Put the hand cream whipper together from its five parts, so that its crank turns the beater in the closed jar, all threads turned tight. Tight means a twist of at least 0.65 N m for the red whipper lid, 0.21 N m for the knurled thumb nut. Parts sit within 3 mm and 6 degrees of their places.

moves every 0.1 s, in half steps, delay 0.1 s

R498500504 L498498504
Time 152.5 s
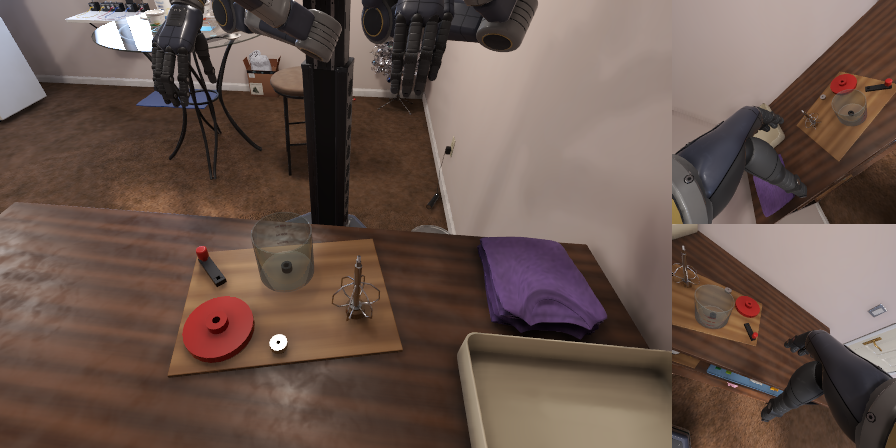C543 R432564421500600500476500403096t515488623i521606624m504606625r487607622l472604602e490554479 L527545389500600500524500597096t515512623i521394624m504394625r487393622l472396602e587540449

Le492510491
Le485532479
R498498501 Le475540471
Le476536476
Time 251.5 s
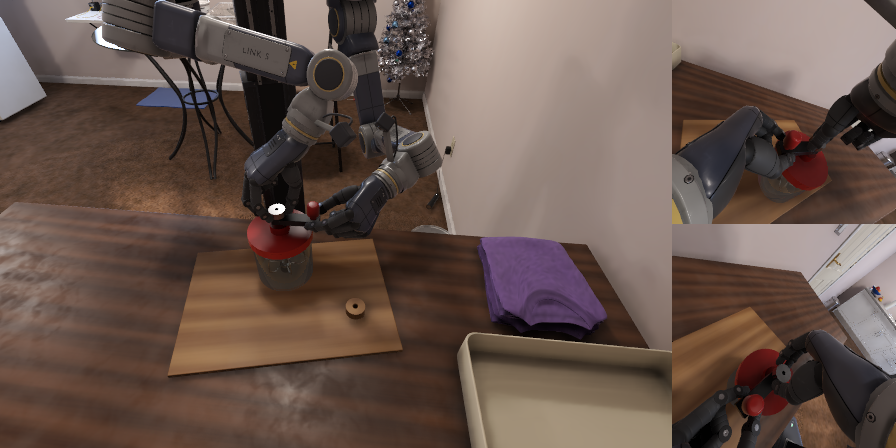C543 R475595363500600499409500459024t514525624i524564625m506565625r490543556l478541551e427528395 L491600363409541503504500600007t516468624i516438625m506455563r490457556l478458551e529612459

R497500503501446502500t500498499i500504500m500504500
R498500504503422500500t500497499i500507500m500506500r500500501l500500501e445474500
R498498504502404499500i500506500r500498503l500500503
R498498504502398499500t500498500i500505500r500497504l500499503e405496497
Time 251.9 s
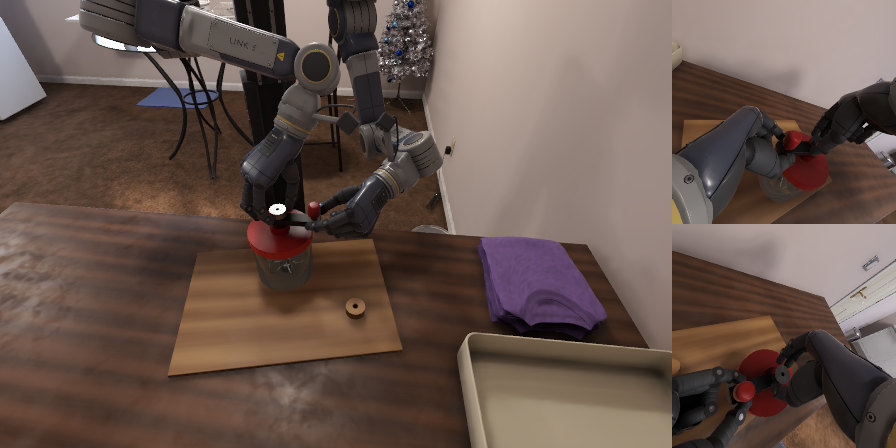C543 R475595363500600500431500428032t515522624i524568625m506570625r490543556l478541551e419523395 L491600363409541503504500600007t515468624i516438625m506455563r490457556l478458551e529612459

R498498504500396500500r500498506l501498505
R498500504500396500500t500500501r500499504l501499503
R501500504502400499500l500500503e396536508
R501498504502406499500r500500502l500500502
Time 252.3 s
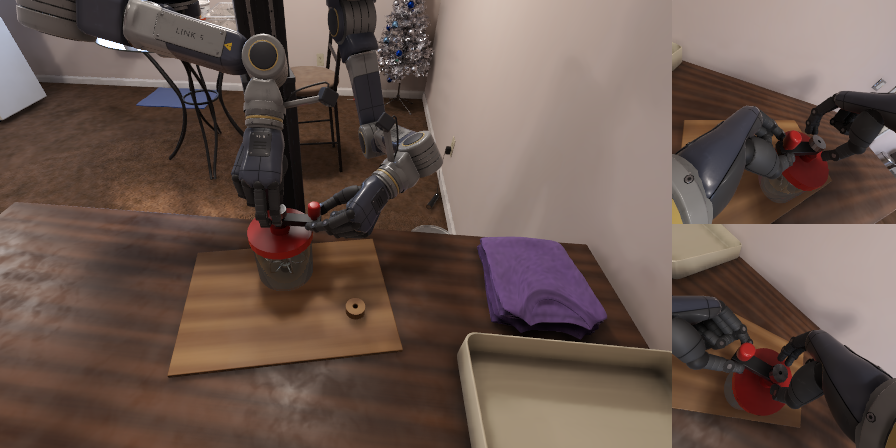C543 R475595363499600500502500400038t514520624i524573625m506572625r490540562l478540556e398523396 L491600363409541503504500600007t515468624i516438625m506455563r490457556l478458551e529612459

R500496503500410500500r500500502
R500498503499416498500r500500502
R500498503500420497500r500500502l501500501
R501498502502424499500e474554501
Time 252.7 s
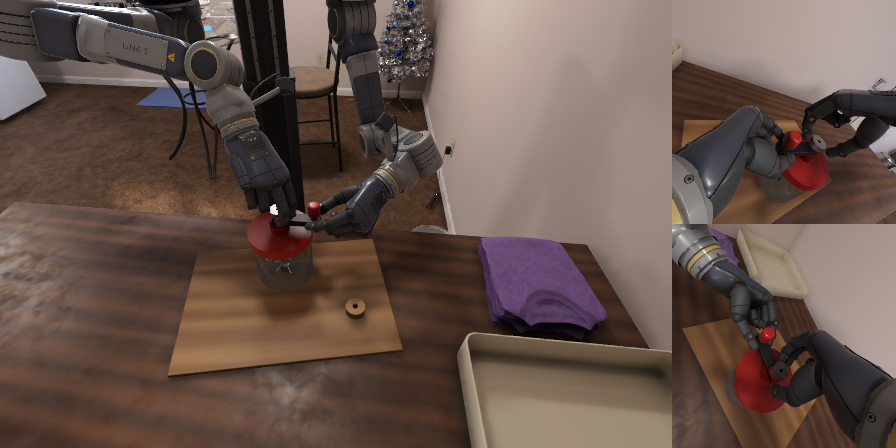C543 R475595364499600499566500425037t514520625i524573625m506572625r490540565l478540558e380532398 L491600363409541503504500600007t515468624i516438625m506455563r490457556l478458551e529612459

R501498502502426499500 Lt506463481i508540477
R501498502500424500500l500499501
R500498503500420500500
R500500503500412500500
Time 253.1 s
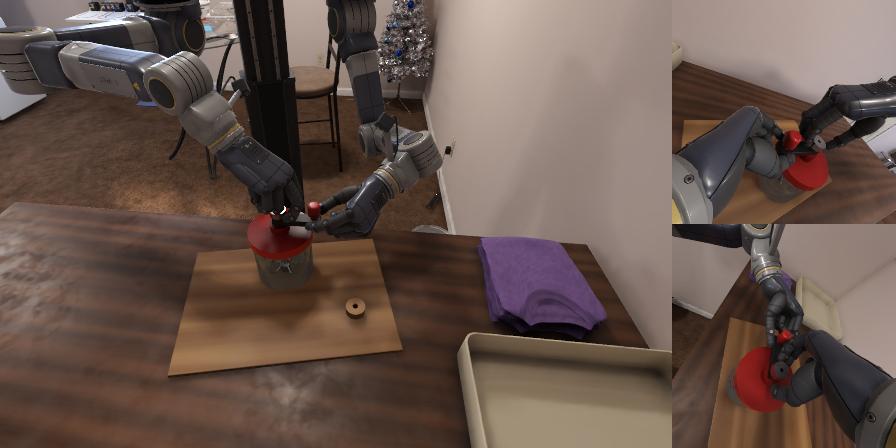C543 R475595364499600500598501481037t514521625i524573625m506572625r490540566l479539559e379549397 L491600363409541503504500600007t516468624i515438625m506455563r490457556l478458551e529612459

R500500503500406500500
R501500504500402500500e583514474
R501498504500406500500
R503496503498424501500
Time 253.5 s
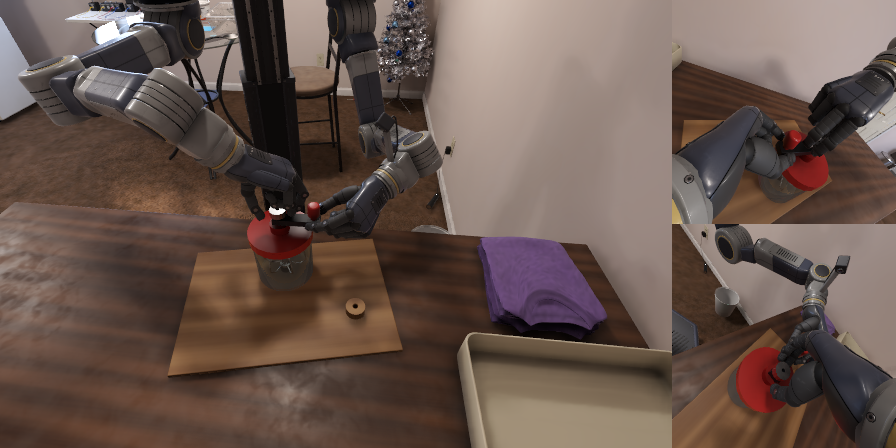C543 R475595364500600500586500550037t514521625i524573625m506572625r490540566l479539560e395554392 L491600363409541503504500600007t516468624i515438625m506455563r490457556l478458551e529612459

R501498504498448501500
R500498503498474501500
hold
hold
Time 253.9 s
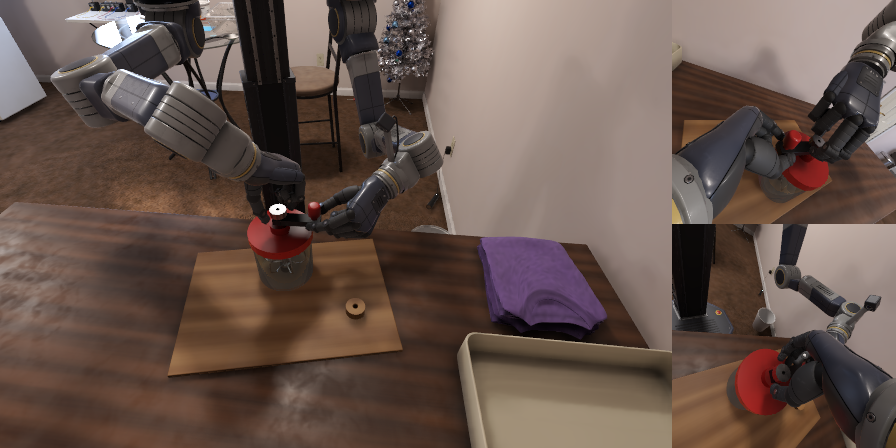C543 R475594364500600500565500576037t514521625i524573625m506572625r490540566l479539560e403553391 L491600363409541503504500600007t516468624i515438625m506455563r490457556l478458551e529612459

R497500503500500500500
hold
hold
Rt501506500i500495501m500496501
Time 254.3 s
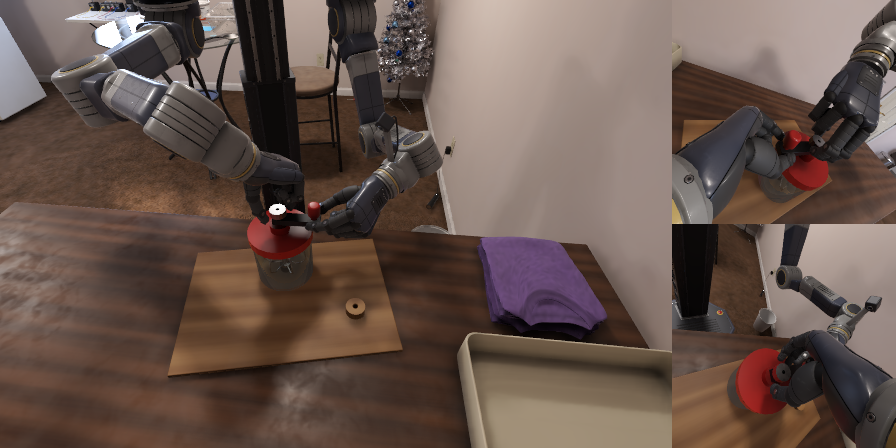C543 R475594364500600500565500576037t514521625i524573625m506572625r490540566l479539560e403553391 L491600363409541503504500600007t516468624i515438625m506455563r490457556l478458551e529612459

Ri500491501
Rt500506500i500496500m500495500
Rt500505500i500495500m500494500
Rt500507499i499496499m500496499r500500499l500500499
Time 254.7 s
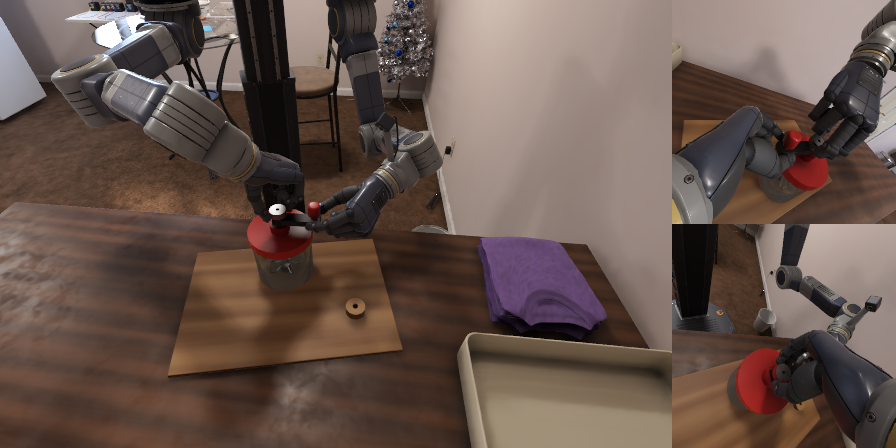C543 R475594364500600500565500576025t515527625i524566626m506567626r490540566l479539560e403553391 L491600363409541503504500600007t516468624i515438625m506455563r490457556l478458551e529612459

R500498503t501517494i499491497m500491496r500500497l501500498
R500498503500510500500t502524491i498489496m499488495l501500497
R500498503500532500500t502520493i499491497m499490496r500500497e469500503
R500498503498556501500t501515496i499492498m500491497r500500497l501501497
R498498501497582500500i499493498r500500497e418504518
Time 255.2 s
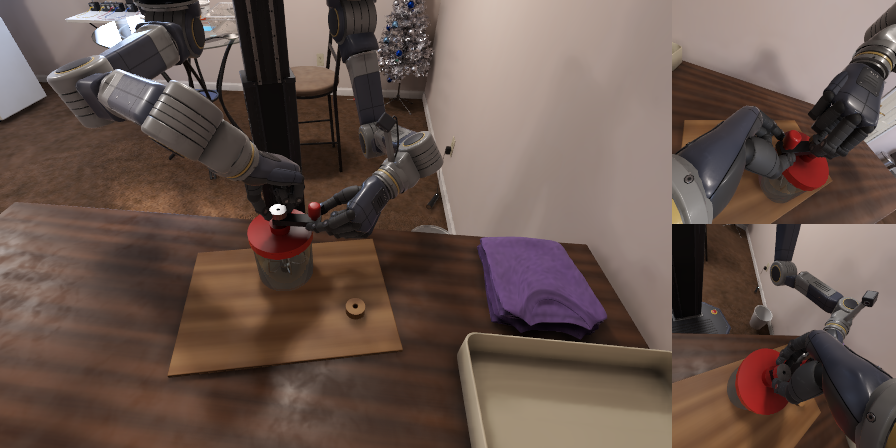C543 R475595364499600500577500563022t515529624i524564625m506567625r490540563l479539557e396553392 L491600363409541503504500600007t516468624i515438625m506455563r490457556l478458551e529612459

R498498501499596498500t501516495i499492498r500500497l500500498
R498498501499600498500t501518495m499490497r500500497l500500498e424478525
R501498502499596498500i499491498l500500498e443448523
R501498502499586498500t501517495i498492498r500501498l500501498e467430517
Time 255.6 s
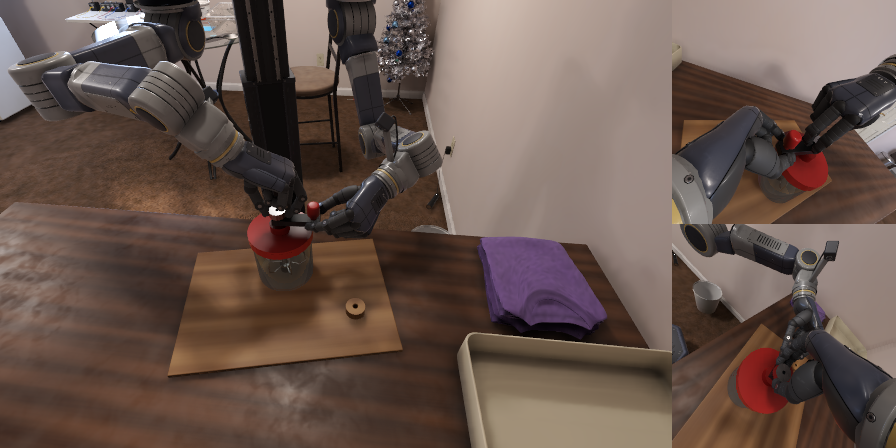C543 R475595364499600500600501506022t515529624i524564625m507567625r490540560l479539554e382551396 L491600363409541503504500600007t516468624i515438625m506455563r490457556l478458551e529612459

R500498500499578498500t501515496m500491497r500501498 Lt504463481i509540476
R500498500500574500500t501513496i499493498m500492497l500501499
R500498500500574500500t501512497i499494498r500501499l500501499e518448500
R500500500500574500500t501509498i499495499m500493498e525490489
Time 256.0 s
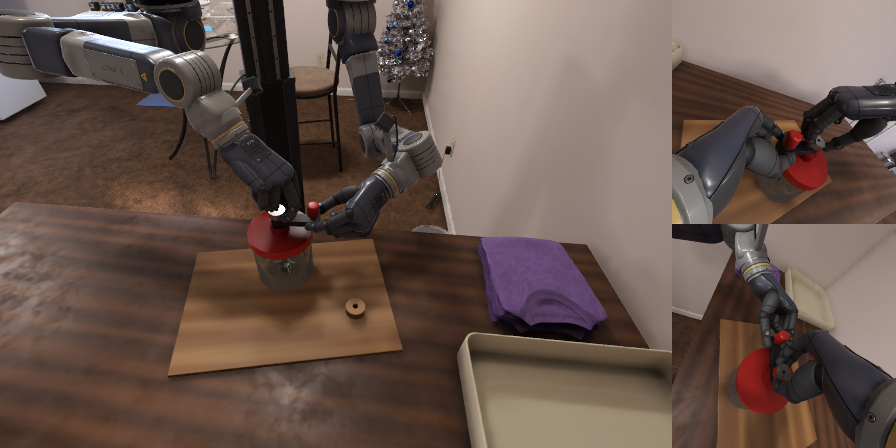C543 R475595364500600500581500441022t515529624i524564625m506567626r490541557l478541552e379534399 L491600363409541503504500600007t516468624i515438625m506455563r490457556l478458551e529612459

R498500501500580500500t500507498i499496499m500495498r499502499l500501499e537522479
R497498500500592500500
R499500498500598500500
R500500500498602501500t500509498e598482479
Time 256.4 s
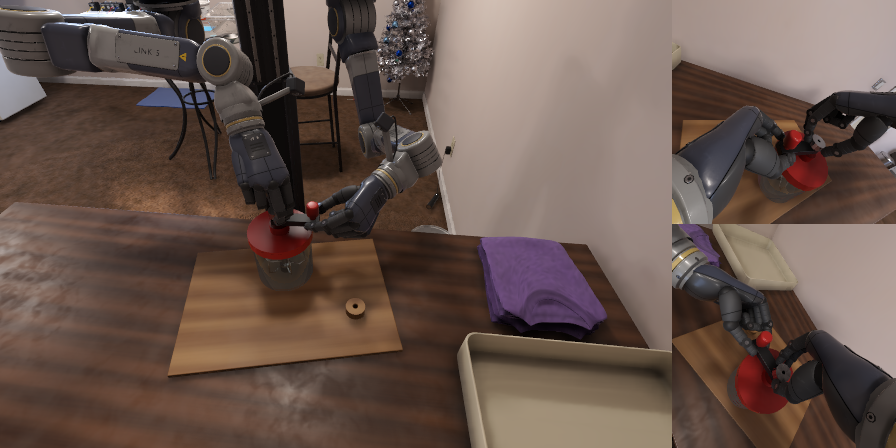C543 R475595364500600500538500407023t516528624i524564626m507567626r490542556l478542551e386536395 L490600363409541503504500600007t516468624i515438625m506455563r490457556l478458551e529612459

R498498501498604501500t500511497i499495499m499494498e606482485
R497498500500604500500t500513497e606494491
R497500500501602502500m500493498e600504496 Lt503463481
R495500504501602502500m500494498e596488507
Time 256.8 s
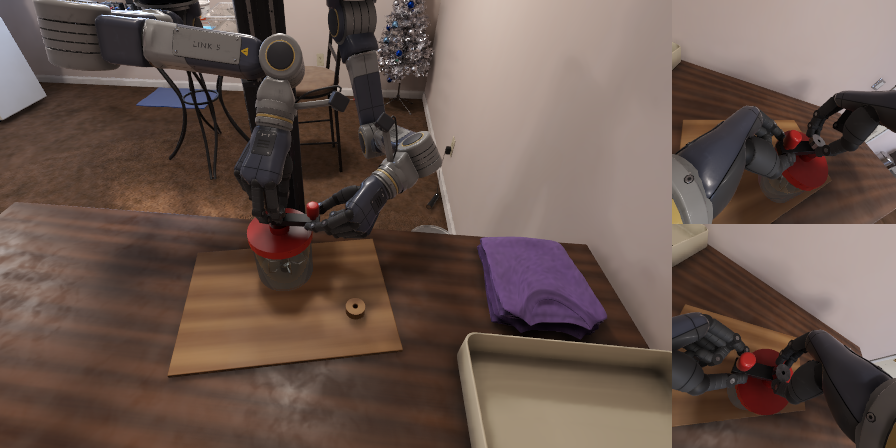C543 R476595364501600500461500408023t515528624i524564625m506566625r490542556l478542551e408533392 L491600363409541503504500600007t516468624i515438625m506455563r490457556l478458551e529612459

R495500504501592502500e585472516
R497498503498572501500e567478516
R497498503498546501500e543486513
R497498503500520500500t501515496i499495498
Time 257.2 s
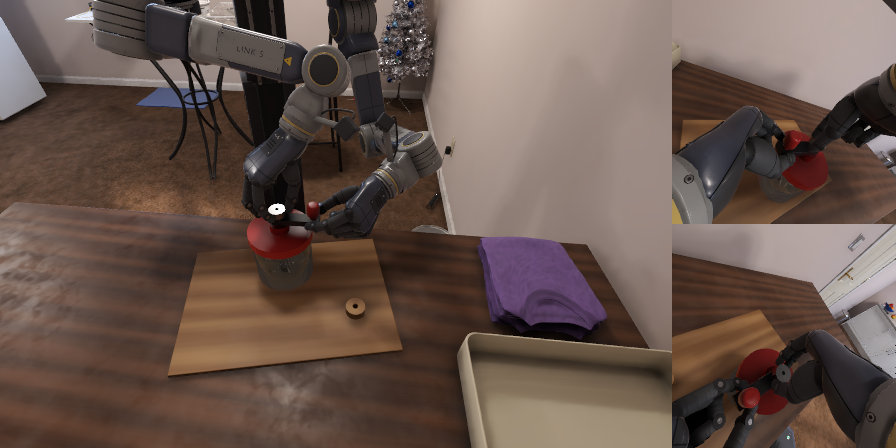C543 R475595364500600500412500453023t515527624i524563625m506566625r490542556l478542551e426529395 L491600363409541504504500600007t516468624i515438625m506455563r490457556l478458551e529612459

Rt501514496
hold
Rm500494498
Rt500507499i500498500m500497499
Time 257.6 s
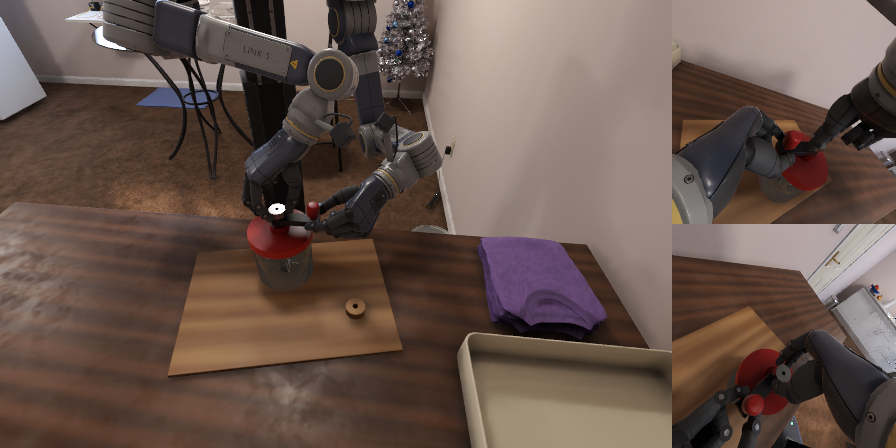C543 R475595364500600500408500462023t515527624i524563625m507566625r490542556l478542551e428528396 L491600363409541504504500600007t515468624i515438625m506455563r490457556l478458551e529612459

Rt500500501i500500501m499500500
Rt500499500i500501500m500502500
Rt500498500i500503500m500503500
Rt500497499i500504499m500504500
R498500501t500493499i500509500m500508500r500499502l500499501
Rt500492499i500510500m500507500r501497503l501497503
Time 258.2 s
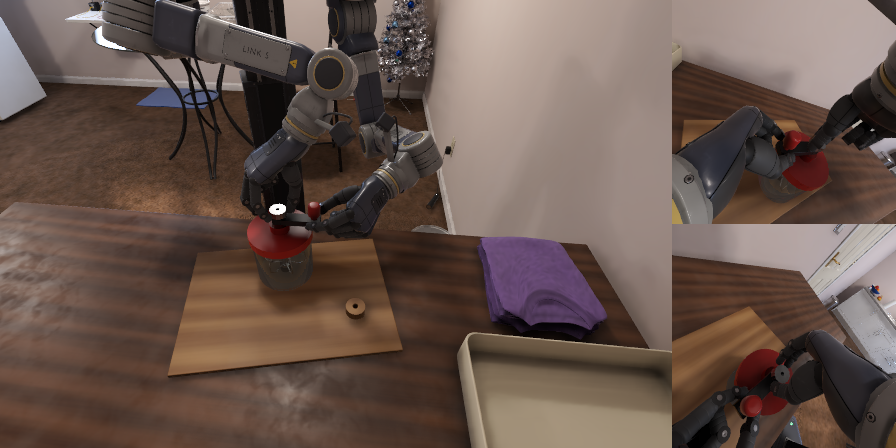C543 R475595364500600500408500462030t515523625i524566625m506569625r490542556l478542551e428528396 L491600363409541503504500600007t515468624i515438625m506455563r490457556l478458551e529612459

Rt500495500r500498506l500499504
Rr500499504l501499503
Rr500500503l500501504
Rr500500502l501499504
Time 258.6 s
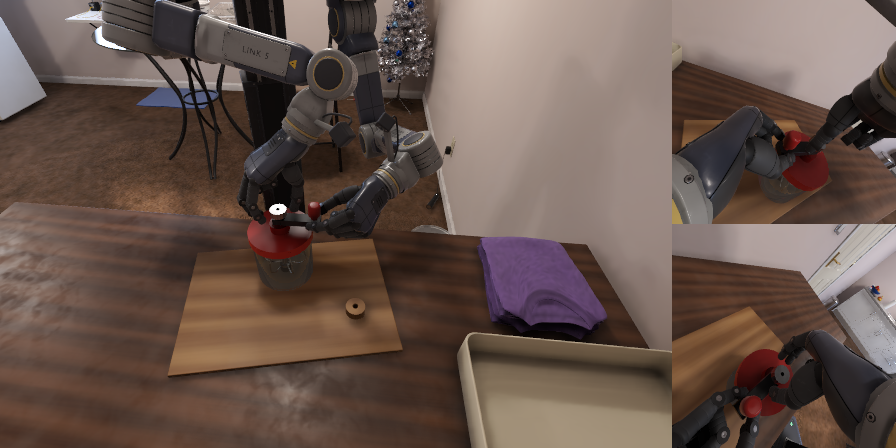C543 R475595364500600500408500461045t515517624i524576625m506576625r490540561l478540555e428528396 L491600363409541503504500600007t515468624i515438625m506455563r490457556l478458551e529612459

Rr500500502l501499504
Rr500500502
Rr500500502l500500501
Rr500500502
R500498503500488500500
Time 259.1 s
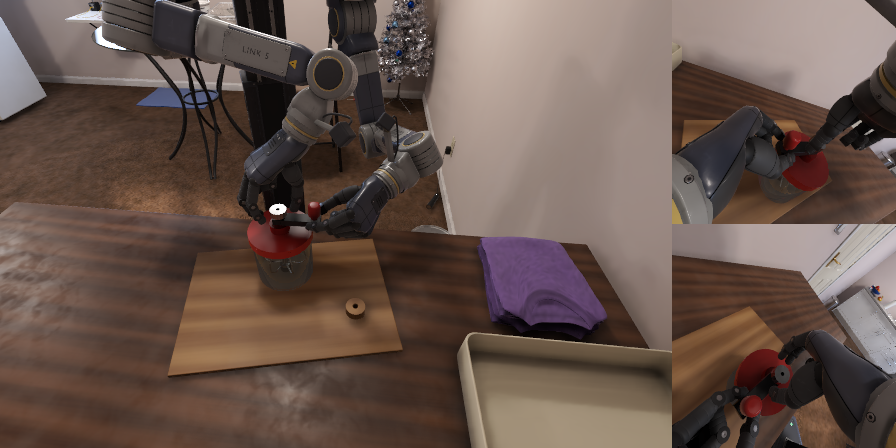C543 R475595364500600500408500461045t515517624i524576625m506576625r490540565l479539559e428528395 L491600363409541503504500600007t515468624i515438625m506455563r490457556l478458551e529612459

R500498503500464500500
R498498501500438500500e460476500
R497500503500416500500
R498500504500402500500
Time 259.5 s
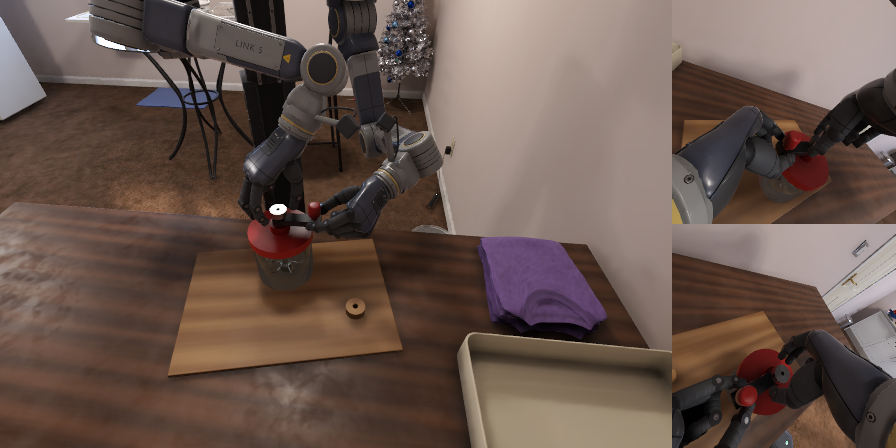C543 R475595363500600500427500432045t515517624i524576625m506576625r490540566l479539560e419523395 L491600363409541503504500600007t515468624i515438625m506455563r490457556l478458551e529612459

R498498504500398500500e405500497
R500498503500398500500
R500500503502398499500
R500498503502400499500e396536508
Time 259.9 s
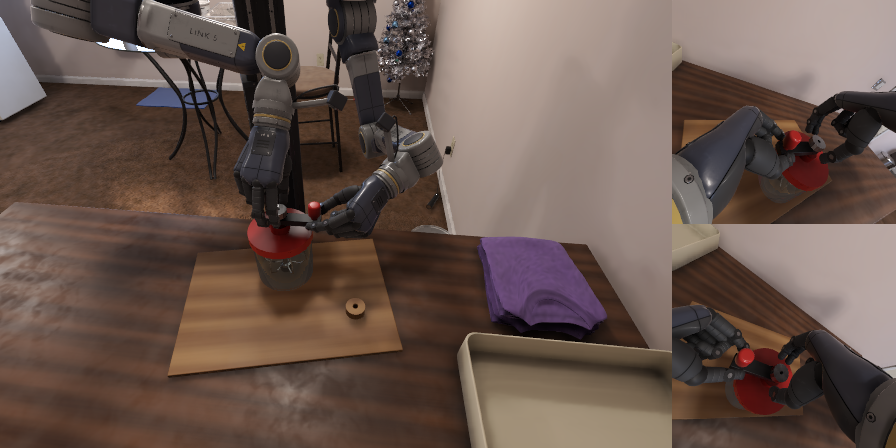C543 R475595364499600500487500401045t515517624i524576625m506576625r490540566l479539560e403523395 L491600363409541503504500600007t515468624i515438625m506455563r490457556l478458551e529612459

R500498503500404497500
R498498501500410497500
R498498501499418498500
R501500502500424500500
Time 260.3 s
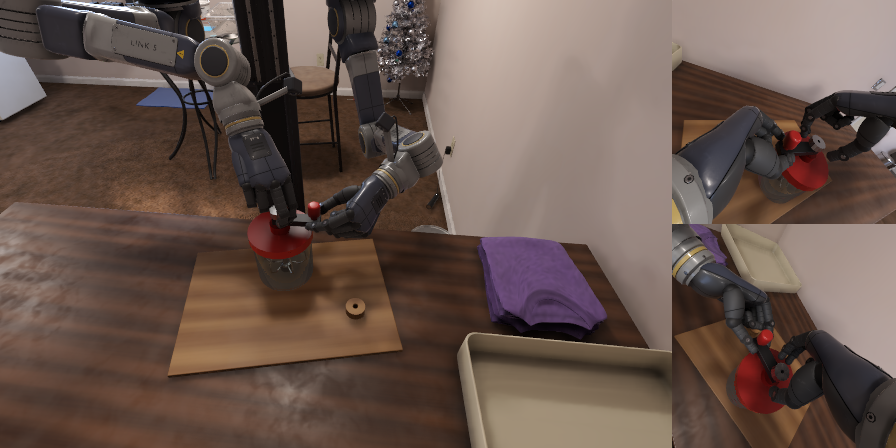C543 R475594364499600500564500423045t515517624i524576625m506576625r490540566l479539560e380534398 L491600363409541503504500600007t515468624i515438625m506455563r490457556l478458551e529612459

R501500502502424499500e483554499
R501498502502424499500
R500498500500424500500e509578489
R500500503500416500500
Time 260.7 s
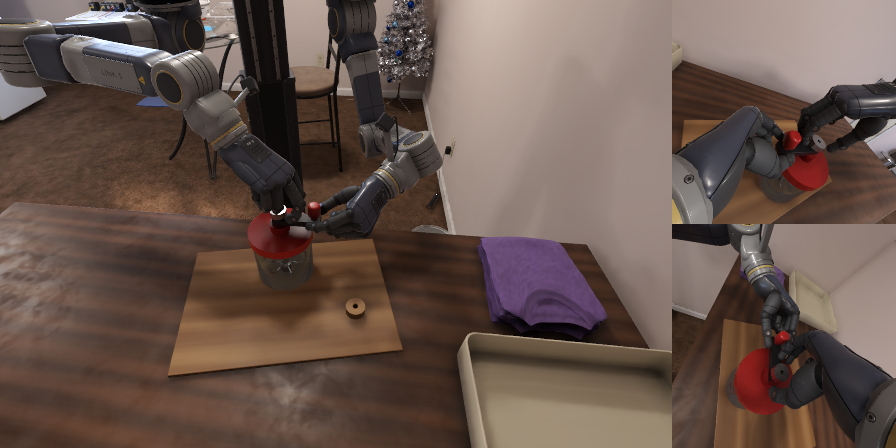C543 R475594364500600500593500464045t515517624i524576625m506576625r490540566l479539560e377543398 L491600363409541503504500600007t515468624i515438625m506455563r490457556l478458551e529612459

R500502503500408500500e551546480
R503500503498404501500
R503498503498400501500
R501498504500412500500e594496477
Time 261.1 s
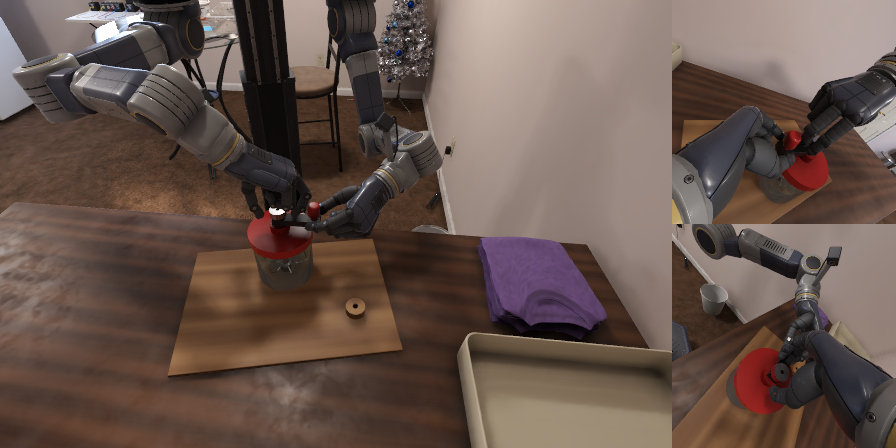C543 R476594364500600500592500540045t515517624i524576625m506576625r490540566l479539560e393554392 L491600363409541503504500600007t515468624i515438625m506455563r490457556l478458551e529612459

R501500504500430500500
R500498503498458501500
R500498503498484501500
hold
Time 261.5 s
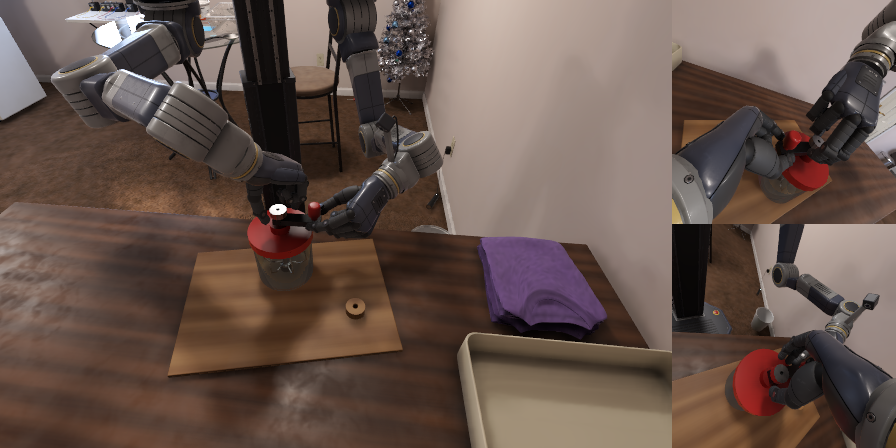C543 R476594364500600500566500575045t515517624i524576625m506576625r490540566l479539560e404553391 L491600363409541503504500600007t515468624i515438625m506455563r490457556l478458551e529612459

hold
Rt500502500i500498500m500498500
Rt500510500i500490500m500490500
Rt500512500i500488500m500488500
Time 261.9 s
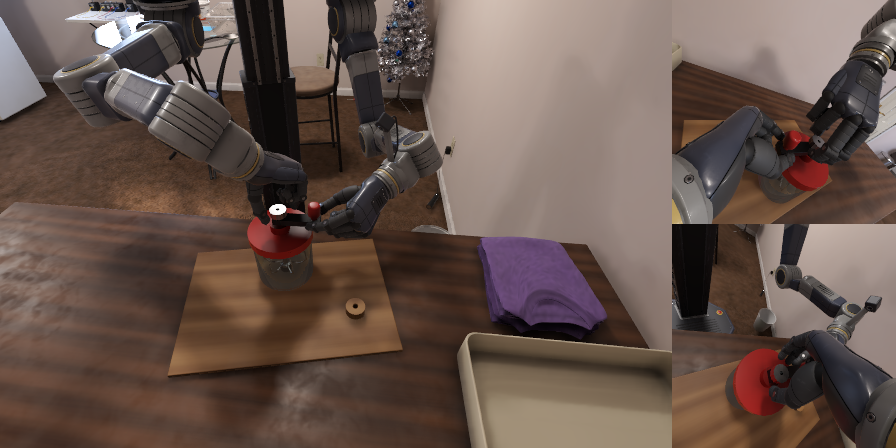C543 R476594364500600500565500576039t515520624i524573625m506573626r490540566l479539560e404553391 L491600363409541503504500600007t515468624i515438625m506455563r490457556l478458551e529612459

Rt500503500i500499500m500499500
Rt501514496i499494498m500494497r500501498l500500499
Rt502526491i498488496m499489495r500500497l501500497
Rt504538483i498480493m499481492r500500497
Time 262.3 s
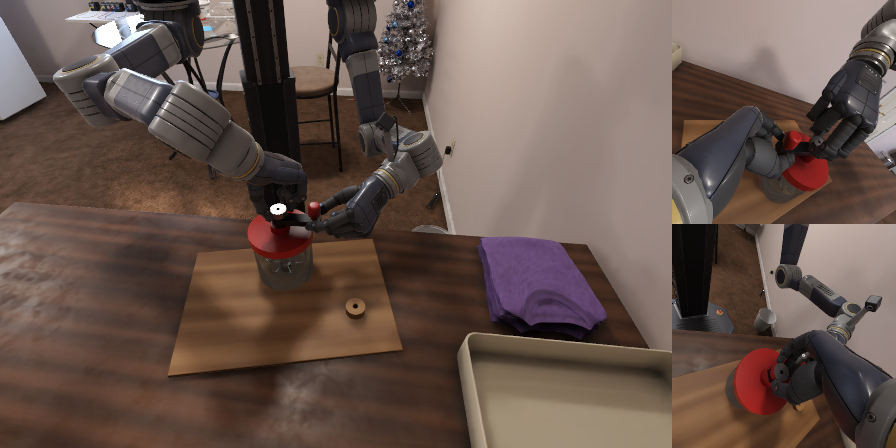C543 R476595364500600500565500576023t515529623i524566625m506565624r490540564l479539558e404553391 L491600363409541503504500600007t515468623i515438625m506455563r490457556l478458551e529612459

Rt504538482i498480493m499482492r500500497l501501497
Rt504537483m500483493r500500497
R500498503500518500500t504535484i496482494m500484493r500500497l500500498
R500498503500542500500t504532486i496484495m500486494r500500497l500500498e457504505
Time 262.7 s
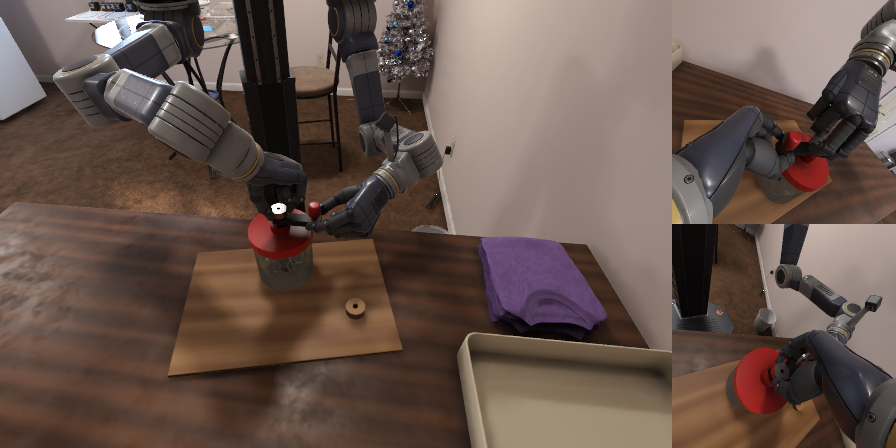C543 R476595364500600500567500574021t515529623i525565624m506564624r490540561l479540555e404553391 L491600363409541503504500600007t514468623i515438625m506455563r490457556l478458551e529612459

R498498501499568498500t504528489i497487496m500488495l500500498
R498498501499590498500t503524491i498488496m500490496r500501497l500501498e412502520
R500498500500598500500t503521493i498490497m500491497l500501498
R503498500500598500500t502519494i498491497m500492497e435466522
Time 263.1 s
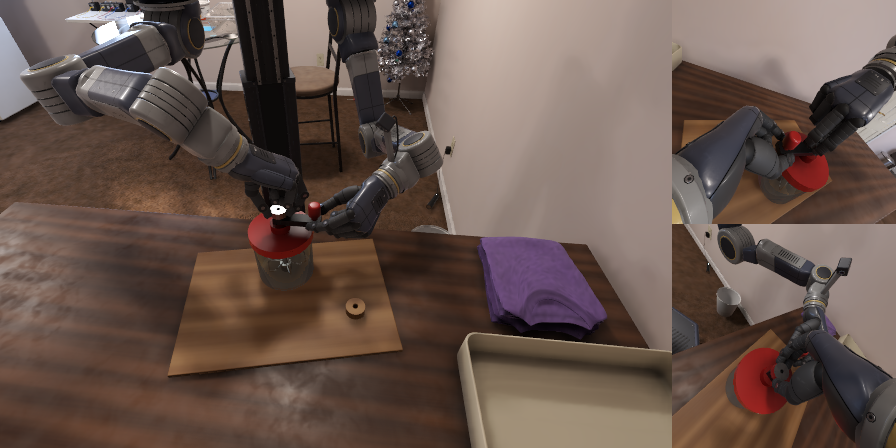C543 R475595364499600500598501517022t515529624i524566625m506565624r490541557l478541552e385553395 L491600363409541503504500600007t514468623i515438625m506455563r490457556l478458551e529612459

R503498500499592498500t502518495i498491498m500493498r499501499l500501499e453442519
R501498502499584498500t502517495i499492498l500501499e472428516
R500498500500578497500m499494498r500502499
R500498500500576497500
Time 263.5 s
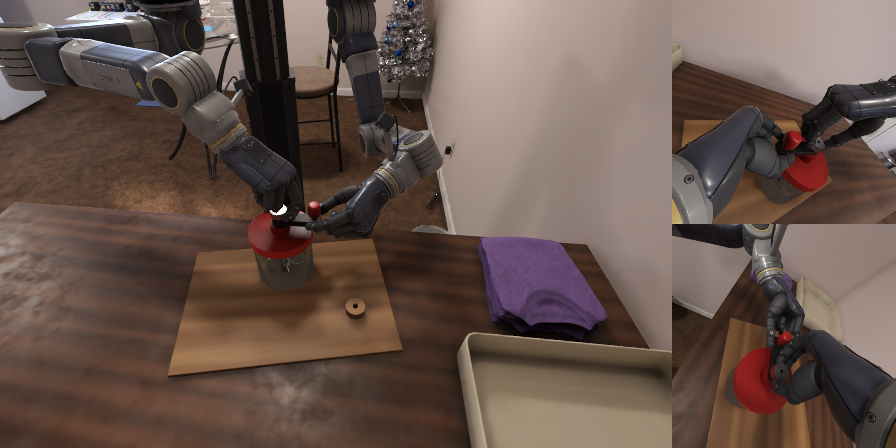C543 R475595364500600500589500454022t515528624i524565625m506565625r490542556l478542551e377538398 L491600363409541503504500600007t515468623i515438625m506455563r490457556l478458551e529612459

R500500500500574500500t502518495e525470495
R502500499500576500500t502519494i498491497m500493497e533516483
R502500499500586500500t502520493m500492497e550520475
R499500498500596500500t502521493
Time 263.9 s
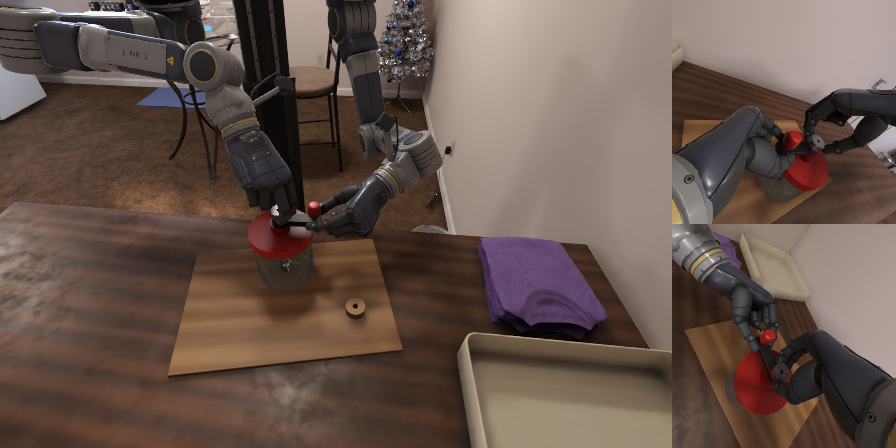C543 R475595364500600500555500416022t515528624i524565625m506564624r490543556l478542551e381536397 L491600363409541503503500600007t515468623i515438625m506455563r490457556l478458551e529612459

R499498498500602500500t503522492i499490497e591484477
R500498500500604500500t503524492m500492497
R498500501500604503500i498490497e606486488
R496500501500604503500
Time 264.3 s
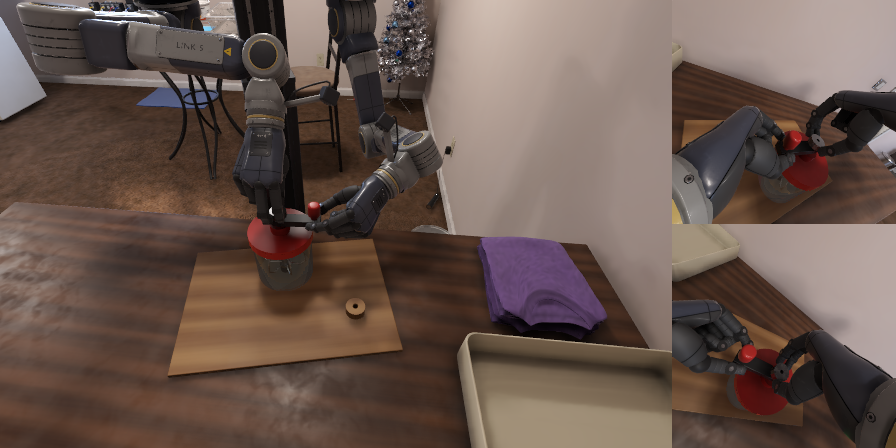C543 R475595364501600500472500404022t515528624i524565625m506564624r490543556l478542551e405533392 L491600363409541503503500600007t515468624i515438625m506455563r490457556l478458551e529612459

R496500501501606502500t503523492e601500501
R495500504501602502500t503522493i499491497e595474513
R495500504501584502500e578470517
R495498504501564502500e556482516
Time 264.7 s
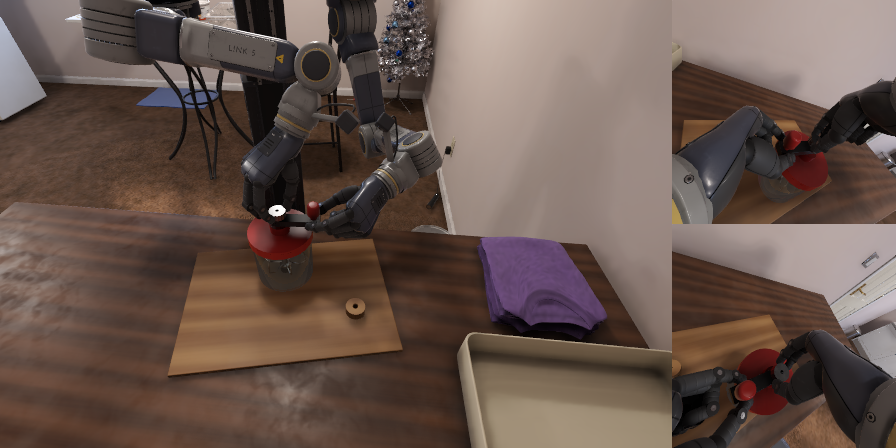C543 R475595364500600499419500442022t515528624i524565625m506564624r490543556l478542551e420531393 L491600363409541503504500600007t516468624i515438625m506455563r490457556l478458551e529612459

R495498504501536502500t503521494m500493498
hold
hold
R494500502503498500500t503516495i499494498m500495498
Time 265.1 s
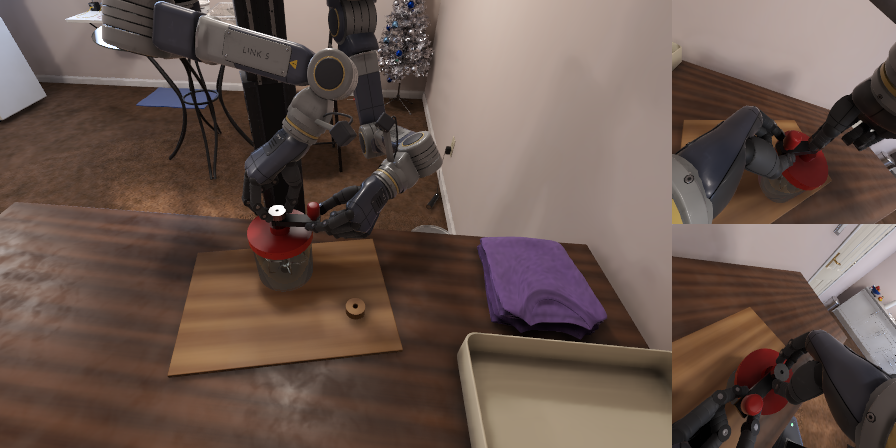C543 R475595364500600499408500461022t514528624i524565625m506565625r490543556l478542551e427528395 L491600363409541503504500600007t516468624i515438625m506455563r490457556l478458551e529612459

R497500503503492500500t501505499i499498500m500498500
R497498503501474502500t500499500i500501500m500501500e486486502
R497500503500450500500t500498500i500502500m500502500
R497500503502426499500t500498500i500503500m500504500
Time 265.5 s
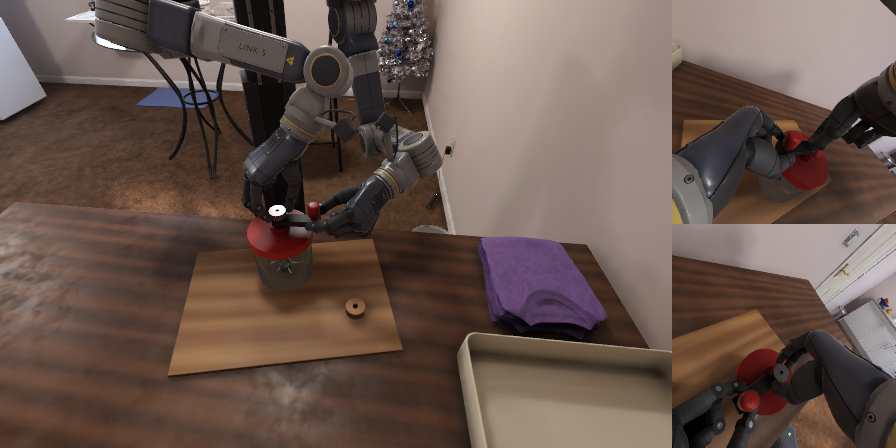C543 R475595364500600499415499448025t515525624i524566625m506565625r490543556l478542551e426527395 L491600363409541503504500600007t515468624i515438625m506455563r490457556l478458551e529612459

R497498503503408500500t499497500i500505500m500505500e428472502
R495500504501400502500t499496499i500504500m500505500r500500503l501498502e411492497
R498500504500398500500i500504500m500504500r500499504l501497503
R500500503502396499500t500498500r500498507l500499504
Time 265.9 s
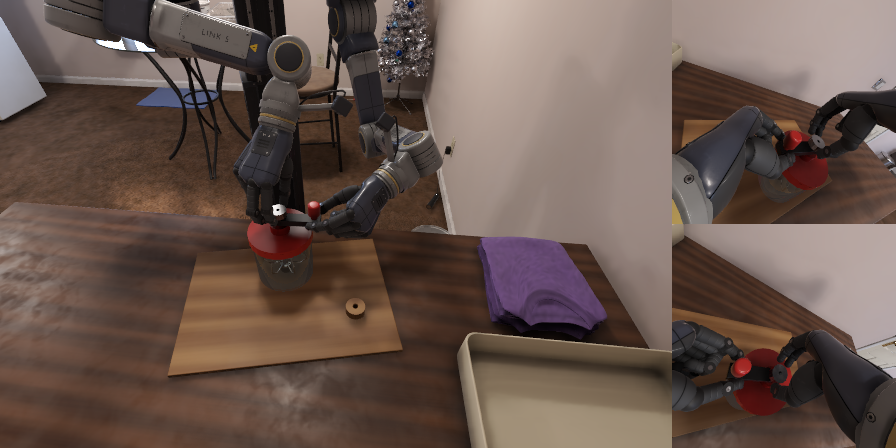C543 R475595364500600500478500402036t514521624i524571625m506571625r490542558l479540553e405523395 L491600363409541503504500600007t515468624i515438625m506455563r490457556l478458551e529612459

R500498506502398499500t500500501r500499504l500499503
R500498506500404500500r499501503e403546510
R500498503500408500500r500500502l500500502
R500498500500414497500r500500502l500500502
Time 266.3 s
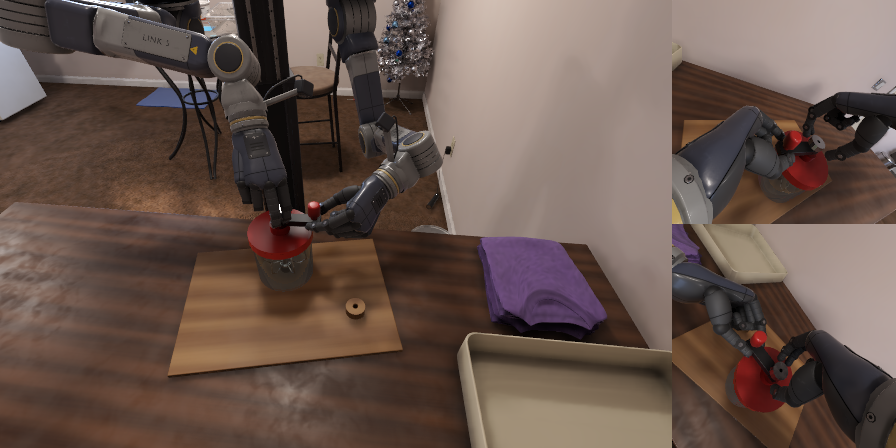C543 R475595364499600500551501414037t514520625i524572625m506572625r490542563l478539556e384530397 L491600363409541503504500600007t515468624i515438625m506455563r490457556l478458551e529612459

R500498500500420497500e455544509
R500498500502424499500r500499501l501500502
R501498502502426499500r500499501
R501498502500426500500r500499501l500500502
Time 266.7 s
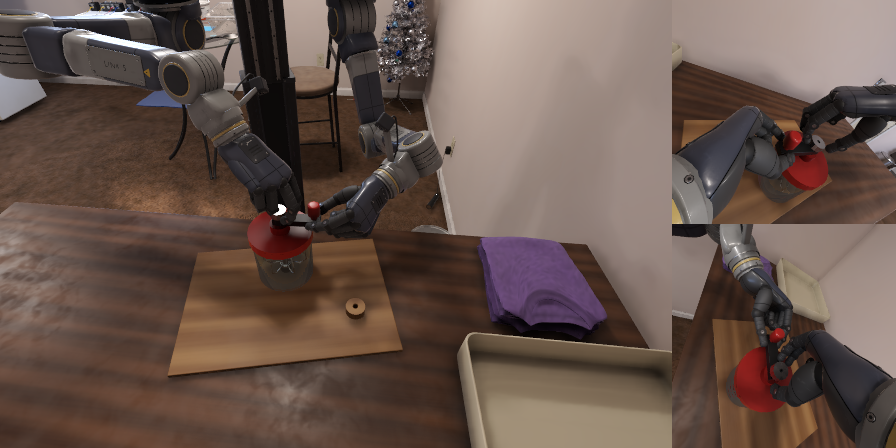C543 R475595364499600500590501457037t514521625i524572625m506572625r490541565l479539559e377542398 L491600363409541503504500600007t515468624i515438625m506455563r490457556l478458551e529612459

R501498502499422498500l500500501
R500500503500414500500r500500501
R500500503500408500500
R501500502500402500500e584520472
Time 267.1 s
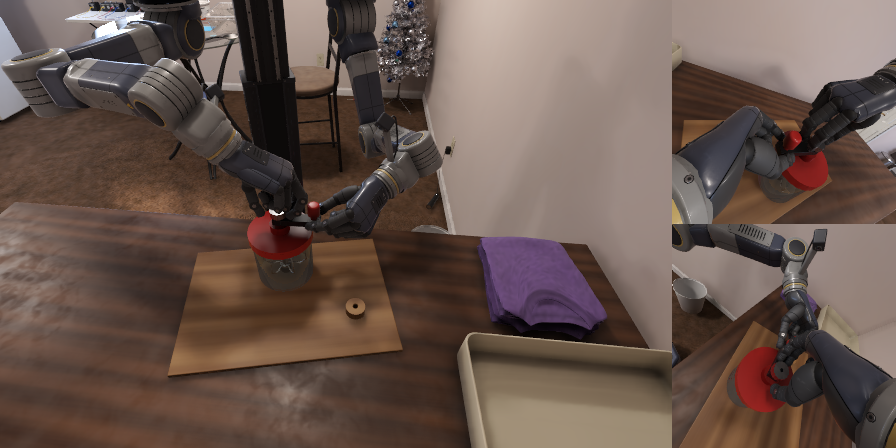C543 R475595364500600500599500511037t514521625i524572625m506572625r490540566l479539559e381552396 L491600363409541503504500600007t515468624i515438625m506455563r490457556l478458551e529612459

R501500502498402501500
R501498504498418501500
R501498504500442500500e569484488
R500496503500470500500
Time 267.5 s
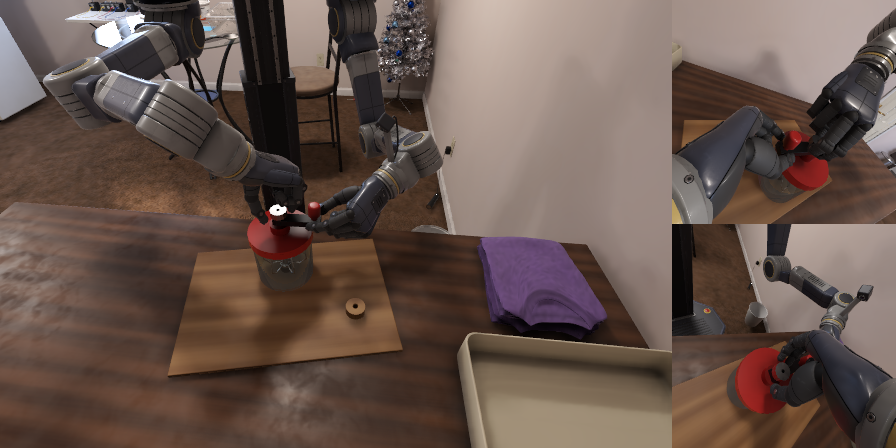C543 R475595364501600501568499573037t514521625i524572625m506572625r490540566l479539559e402553391 L491600363409541503504500600007t515468624i515438625m506455563r490457556l478458551e529612459

hold
hold
R498500501498500501500
R500500503
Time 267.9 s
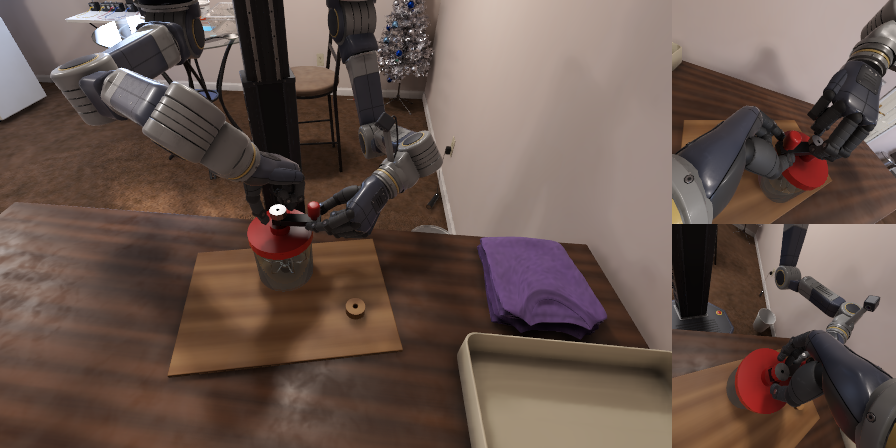C543 R475594364500600500566499576037t514521625i524572625m506572625r490540566l479539559e403552391 L491600363409541503504500600007t515468624i515438625m506455563r490457556l478458551e529612459

Rt501506500i500497501m500496501
Ri500491501
Rt500506499i500496500m500495500
Rt500505500i500495500m500494500 Lt505463482
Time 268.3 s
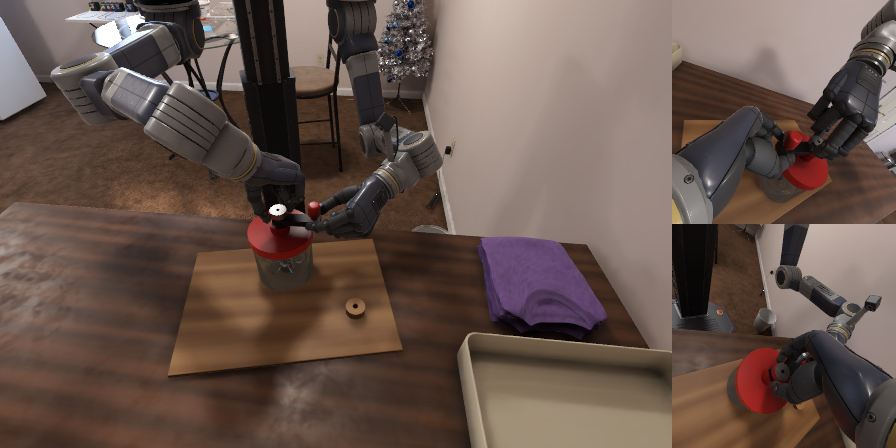C543 R475594364500600500565500576027t515526625i524567626m506569626r490540566l479539559e403552390 L491600363409541503504500600007t515468624i515438625m506455563r490457556l478458551e529612459

Rt500509498i499496498m500496498r500500499l500500499
Rt502518495i498491498m500492497r500500497l501500497
R498500501500506500500t502521493i498490497m500491496
R500498503500526500500t501517494i499491497r500500497l501501497
R500498503500552500500i499490497m500490496r500500497l501500497
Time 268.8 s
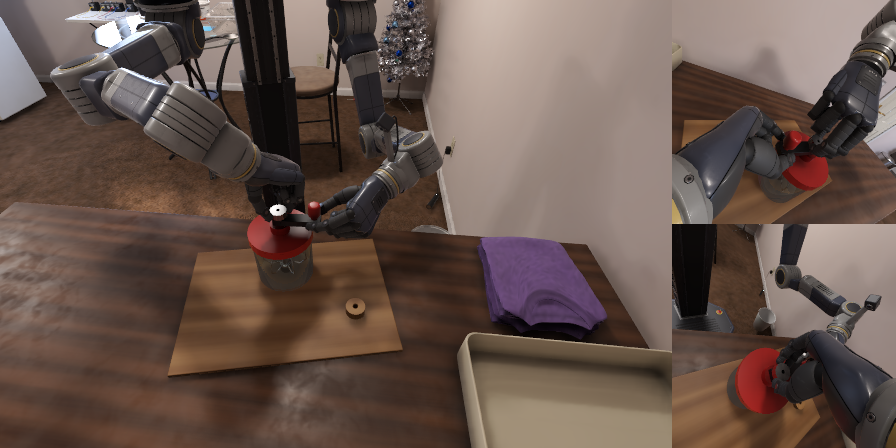C543 R475595364500600500569500573022t516530624i524566625m506567625r490540563l479539557e401553391 L491600363409541503504500600007t515468624i515438625m506455563r490457556l478458551e529612459

R498498501500578500500t501516495r500500497l500500498e424508515
R497498503497594500500r500500497l500500498
R498498504497600500500t502520494i498490497m499489496r500500497l500500498e417482526
R500498503499598498500t502524492i498488497m499487496l500501498e434454525
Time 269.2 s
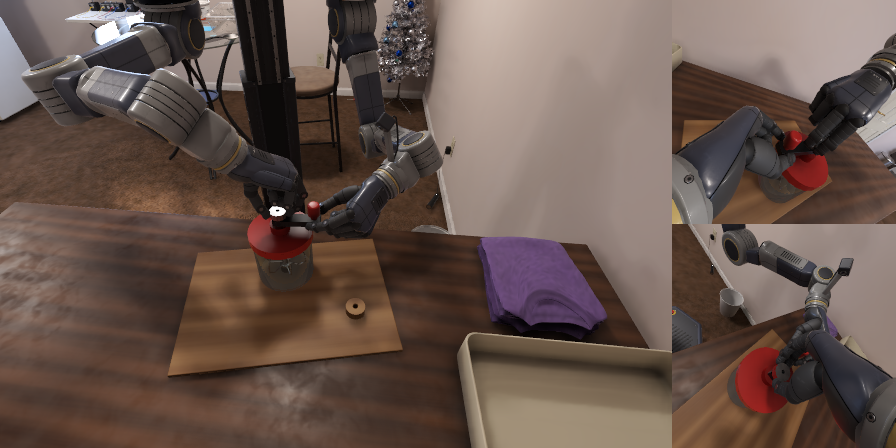C543 R475595364499600500598501519022t515529624i524565625m507567625r491540560l479540554e382552395 L491600363409541503503500600007t516468624i515438625m506455563r490457556l478458551e529612459

R501498502500588497500t503525491m499487495r500501498l500501498e459434520
R501498502499578498500t502524492
R500498500500574500500t502521493i498489497m500488496r499501498l500501499
R500498500500574500500t501512496i499494498m500492497l500501499e517446501
